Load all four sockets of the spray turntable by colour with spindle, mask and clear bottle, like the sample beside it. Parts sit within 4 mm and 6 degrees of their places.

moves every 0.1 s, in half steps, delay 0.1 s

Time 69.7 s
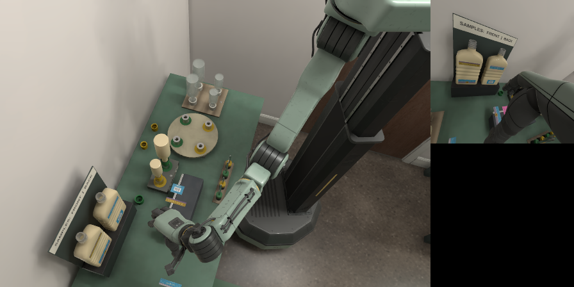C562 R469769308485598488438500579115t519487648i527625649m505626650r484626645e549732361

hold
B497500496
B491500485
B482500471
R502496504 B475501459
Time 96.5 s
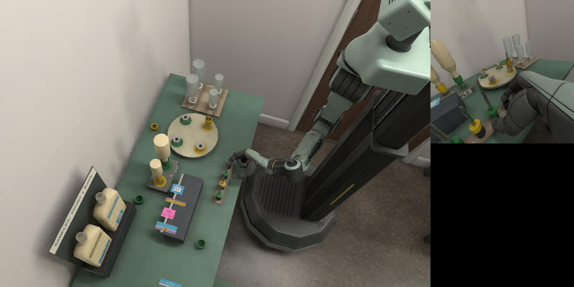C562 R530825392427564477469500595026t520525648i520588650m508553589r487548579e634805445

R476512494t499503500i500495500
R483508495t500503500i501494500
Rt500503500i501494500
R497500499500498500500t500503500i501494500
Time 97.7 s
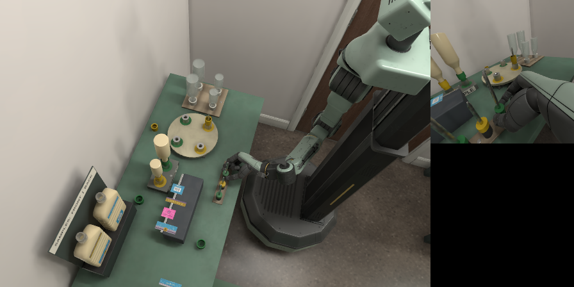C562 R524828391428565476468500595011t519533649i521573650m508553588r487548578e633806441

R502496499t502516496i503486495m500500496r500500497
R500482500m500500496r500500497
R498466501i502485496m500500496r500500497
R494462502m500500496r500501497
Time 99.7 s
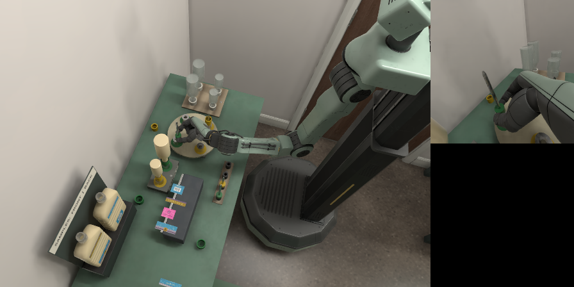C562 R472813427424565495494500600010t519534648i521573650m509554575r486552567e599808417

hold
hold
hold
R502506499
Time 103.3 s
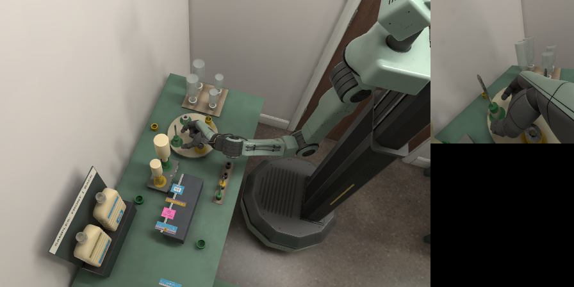C562 R478818424424565494493501600036t519518649i520594650m508552589r487548580e606809418

R517474408500486500500
R516474405500484500500
R514474405498482501500
R511474404498480501500
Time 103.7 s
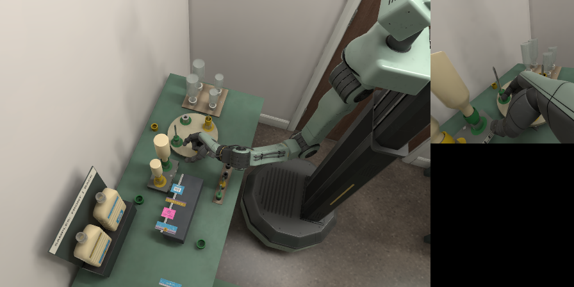C562 R482813404425565487483500599036t519518649i520595650m508552590r487548580e606809416

R511472402500478500500
R509472403500478500500
R509474403499478498500
R511478402499478498500
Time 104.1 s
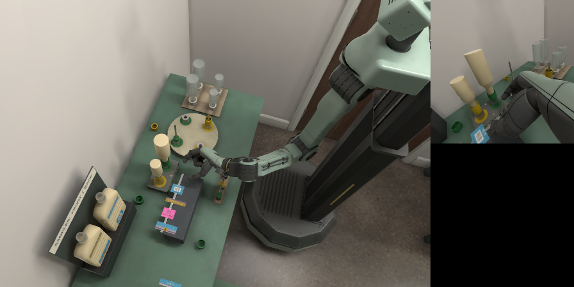C562 R485807383427565476469500595036t519518649i520595650m508552590r487548580e603808412

R511482402498478501500
R513486402498478501500
R515492403500478500500
R520504405500480500500
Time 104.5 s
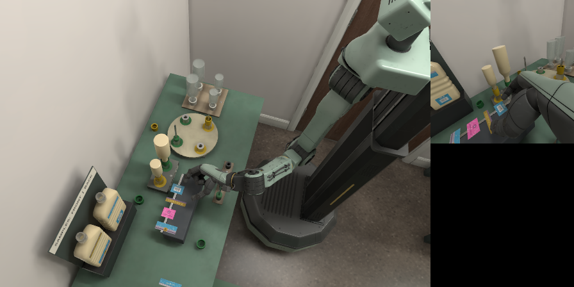C562 R488802360432565465454501589036t519518649i520595650m508552590r487548580e600807406

R526520409500482500500
R533536415500482500500
R539552428498482501500
R542564442498484501500
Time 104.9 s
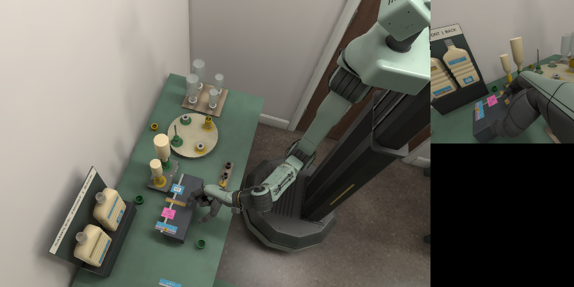C562 R494806339438565456442500582036t519518649i520595650m508552590r487548580e600806402

R541568455500486500500
R537566467499488498500
R530556478499492498500
R520540486500494500500
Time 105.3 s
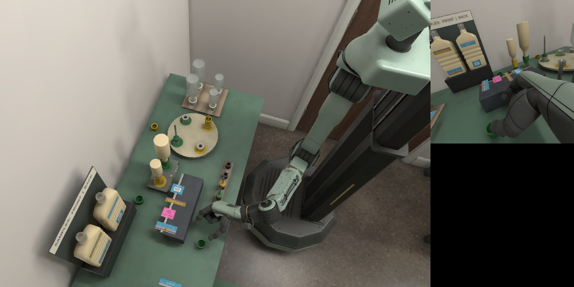C562 R503821328443565450434500575036t519518649i520595650m508552590r487548580e605808404

R511528490
R506514493
hold
hold
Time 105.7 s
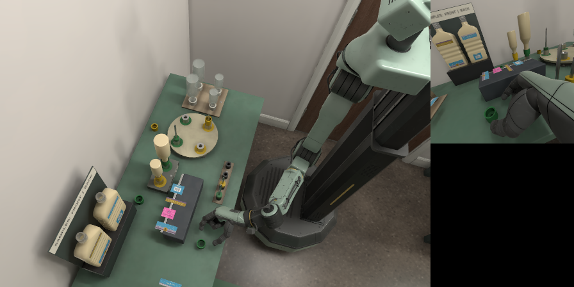C562 R506828325444565448432500573036t519518649i520595650m508552590r487548580e606808406

hold
hold
R488510492t500503500i500498500
R479520482t500506500i500495500
R475526477
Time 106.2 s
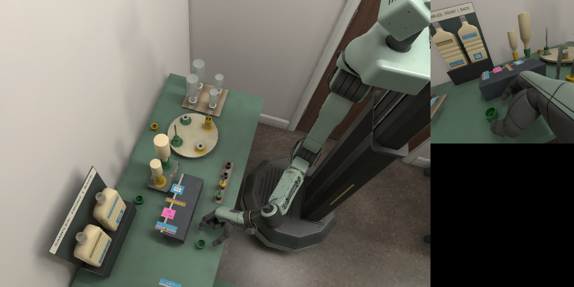C562 R505828324444565448432500573036t519518649i520594650m508552590r487548580e606808405

R477526479t500504500i500495500
R483520483t500503500i500495500
R488514490t500503500i500495500
R494506496500498500500t500503500i500495500
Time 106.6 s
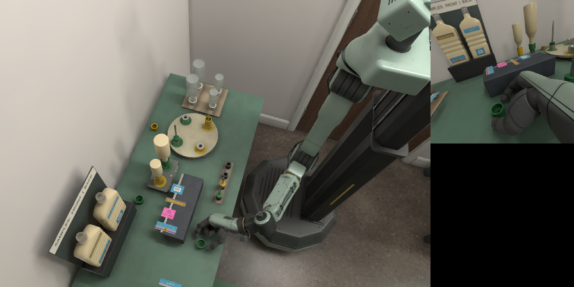C562 R500834320444565448432500573027t519524649i520588650m508552589r487548580e602806400

Rt500504500i500495500
Rt500504500i500495500
R500500500t500504500i500495500
R500500500500498500500t500504500i500495500
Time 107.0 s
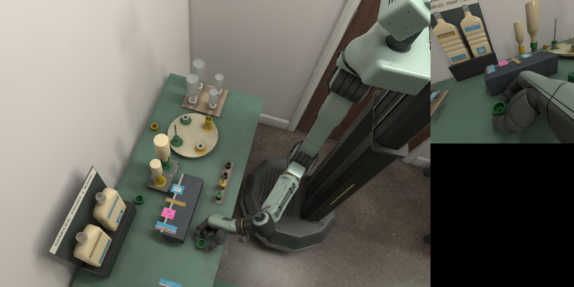C562 R500835319444565448431500573020t519528649i520583650m508552589r487548580e602806400

Rt500504500i500494500
Ri501495499m500500499r500500499
Rt501510498i502490497m500500496r500500497
Rt501516496i502485495r500500496
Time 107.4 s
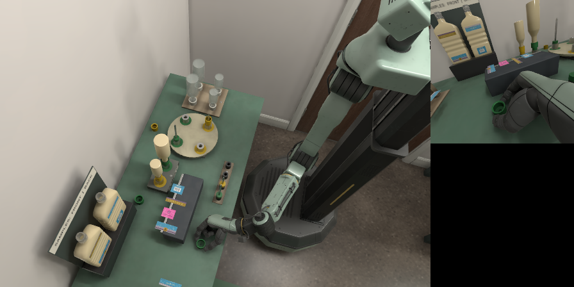C562 R500835319445565447431500572017t519530649i520580651m508552589r487548579e602806400

Ri501487496m500500496
R498496501t501517496i502485496m500500496r500500496
R498482501m500500496
R500462504500502500500m500500496r500500497
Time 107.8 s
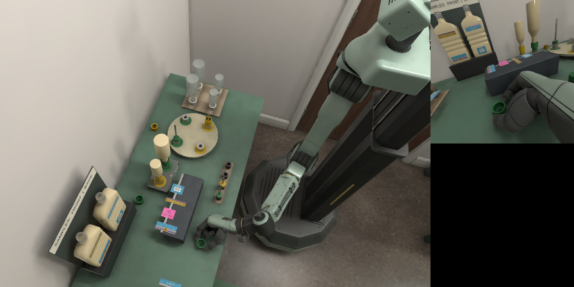C562 R499835319445565447431500572016t519531649i520579650m508553584r487548575e602806400

R495438517500506500500m500500496r500501497
R490422531500510500500
R486420548500514500500m500500497r500501497
R482422560500516500500m500501497r500501497
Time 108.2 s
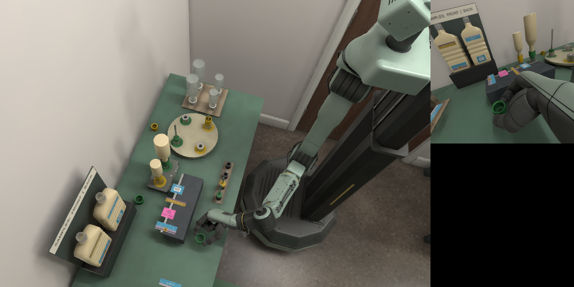C562 R498822323443565450434500575016t519531649i521579650m508553579r487549571e601806400

R480426572500520500500
R477434577500522500500
R476442584500522500500m500501499r499502499
R477448587501522502500
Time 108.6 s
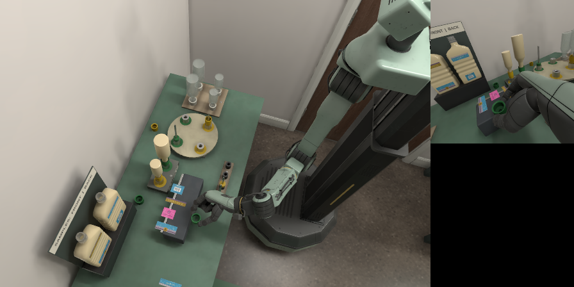C562 R494806339437565458445501584016t519531649i521579650m508554576r487550568e599806400

R478454589503524501500
R476460592502524499500
R473468595500524500500
R474474597501524502500
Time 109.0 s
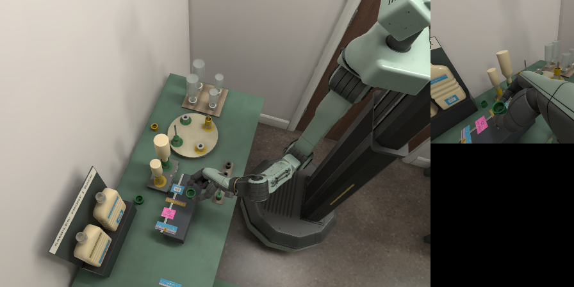C562 R488795359431565469460500592016t519531649i521579650m508554576r486552567e596805401

R475478599503526501500
R475480599502524499500
R475484599500522500500
R475486599501522502500
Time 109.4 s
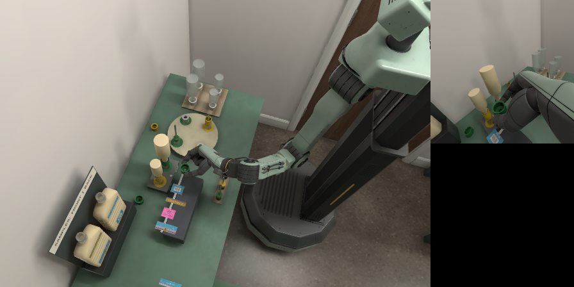C562 R483790382426565482477500597016t519531649i521579650m508554576r486552567e592805403

R474488601501522502500
R473492600502520499500
R474494597502518499500
R475496594501516502500
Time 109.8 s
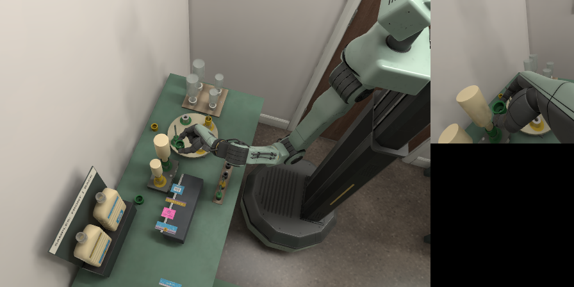C562 R477787405424565494492500600016t519531649i521579650m508554576r486552567e588805407

R477500583501512502500
R483502568502510499500
R488502549502508499500
R490504531
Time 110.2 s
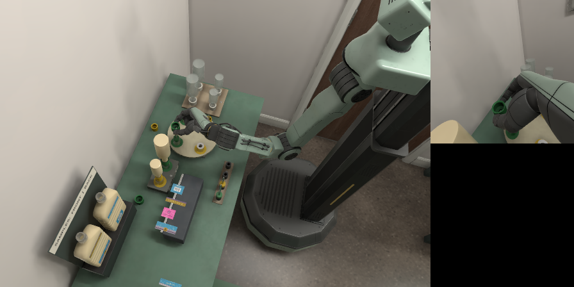C562 R472787424424565501501500600016t519531649i521579650m508554576r486552567e584804411

R495504515
hold
hold
Rt503517496
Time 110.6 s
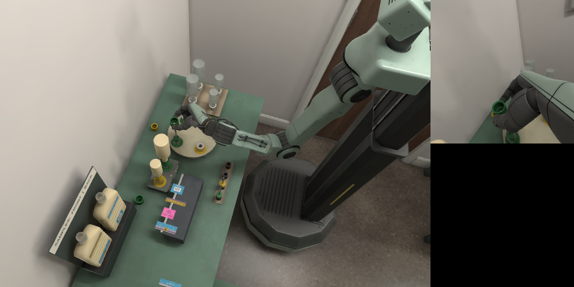C562 R471788428424565503503500600016t519531649i521579650m508554576r486552567e584804413

hold
R502504499498500501500
R502510499496500501500
R500514500496500501500
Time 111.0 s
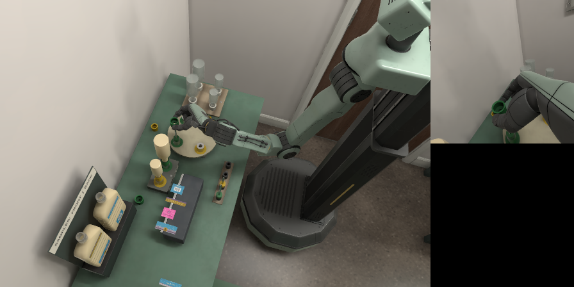C562 R471789428424565502503500600016t521531649i521579650m508554576r486552567e584804413

R500520500
R502532499
R502542499
R500550500
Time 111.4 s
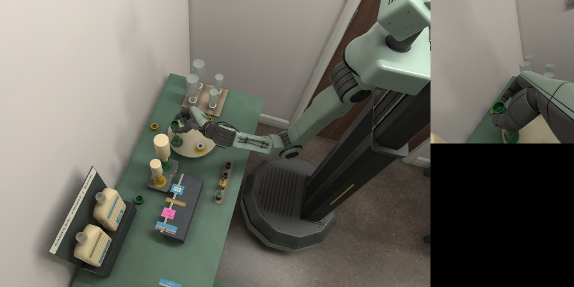C562 R471794428424565501503502600016t521531649i521579650m508554576r486552567e587805413

R501562502
R501564502t500516496
R500562500
R500552500
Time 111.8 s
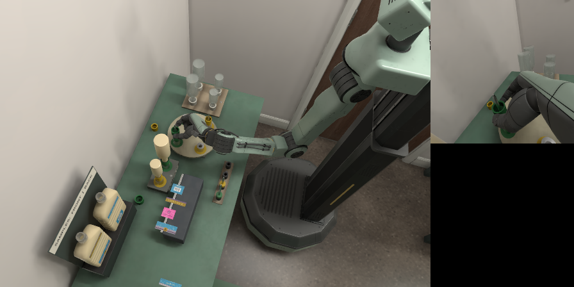C562 R471808428424565501503502600016t520531649i521579650m508554576r486552567e593807415

R502542499
R502530499
R500520500
hold
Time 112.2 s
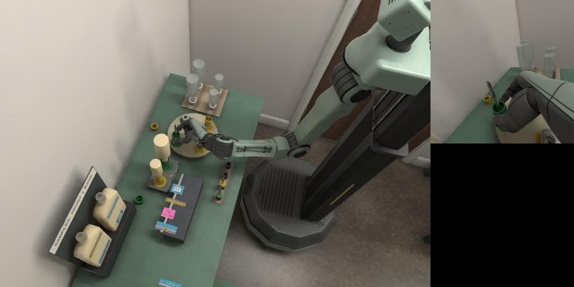C562 R471816428424564501503502600016t520531649i521579650m508554576r486552567e596807416

hold
R500504500
hold
Rt501512497i502489497
Rt500504499i500496499
R500502500t500499500i499500500
Ri500501500
Rt500499500i500501500
Ri500501500
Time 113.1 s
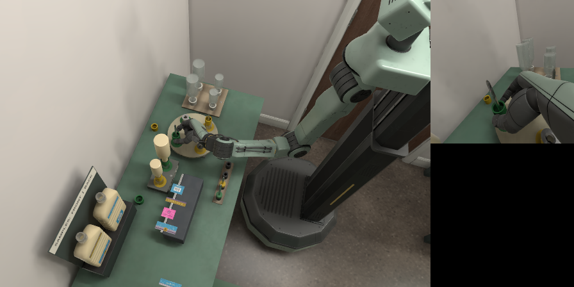C562 R471817428423564501503502600019t520529649i520580650m508554576r486552567e596807416

Rt500497500i500503500
Rt499493500i499507500m500499504r500499503
Rt499493500i499509500m500498508r500499506
Ri499506500m500498509r500499506
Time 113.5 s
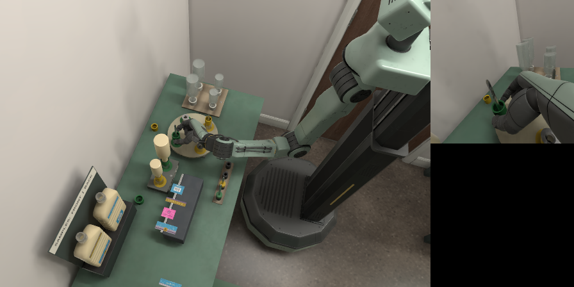C562 R471817428424565501503502600023t520526649i520584650m508554576r486552568e596807416

Rm500499508r500499507
Rm500500506r500499506
R509492501m500500503r501498505
R523480500m500501502
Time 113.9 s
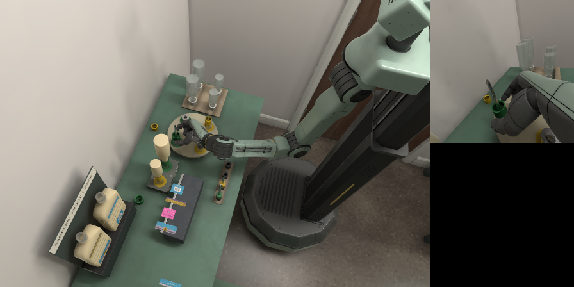C562 R471817428424565501503502600030t519522649i519590650m508552587r486550577e596807416

R538472494500498500500t500501500
R550470490
R559476476500496500500m500500501
R569490455501494502500
